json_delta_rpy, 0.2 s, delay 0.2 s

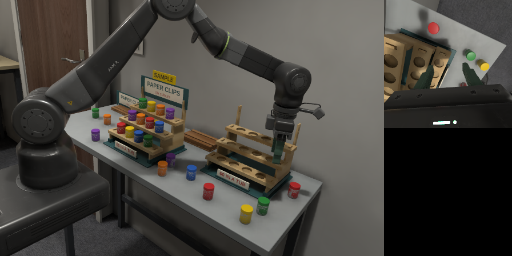R 518 -444 975, 1 0 -100, -88 -48 -1, 62. Base. Camera -256 -732 1358, 73 57 -38, 64 -76 9

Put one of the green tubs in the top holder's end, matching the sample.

{"arm": {"position": {"x": -27.5, "y": -8.4, "z": -27.6}, "rotation": {"roll": 0.2, "pitch": -0.2, "yaw": 7.5}}}
